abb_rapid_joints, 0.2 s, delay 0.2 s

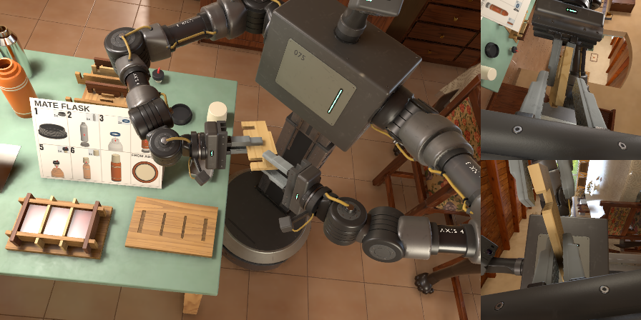R joints 82 25 -81 98 -16 66 -28, 391 24 551, -75 66 4, 15 23 -96, 7. L joints -53 130 47 127 14 26 -3, 420 78 569, -9 -97 -24, -15 -23 96, 32. Torso joints 897. Camera 836 235 1286, -45 -24 -86, -67 73 14
T_ROB_R: MoveAbsJ [81.6,25.3,-81.0,97.7,-16.4,66.2,-27.7], vmax, fine, tool0;
T_ROB_R: g_MoveTo 7.2;
T_ROB_L: MoveAbsJ [-53.3,130.3,46.9,126.6,13.5,26.4,-2.6], vmax, fine, tool0;
T_ROB_L: g_MoveTo 31.5;
Set_torso [896.9];

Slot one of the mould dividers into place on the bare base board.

T_ROB_R: MoveAbsJ [81.6,25.4,-81.0,97.7,-16.3,66.3,-27.7], vmax, fine, tool0;
T_ROB_R: g_MoveTo 0.0;
T_ROB_L: MoveAbsJ [-46.8,120.6,43.3,122.3,9.9,40.5,-2.2], vmax, fine, tool0;
